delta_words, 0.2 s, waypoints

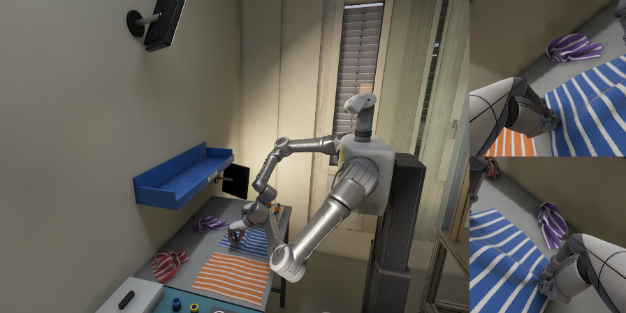R 69 796 1349, -3 100 1, -95 -3 32, 0, tips 16 38 134, 23 52 135, 7 53 135, -11 52 131. L 2 794 1168, -3 100 1, 95 3 -31, 0, tips 18 -48 134, 27 -54 136, 6 -49 135, -11 -52 132. Base. Camera 831, 0 28 96, 100 1 0

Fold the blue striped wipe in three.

R right 1 up 2 tipaway 0 open 1t503522492i498487495m500495497r500500500 L up 2 tipaway 0 open 1t499502500i498499500m500495501r500497500 B500500500
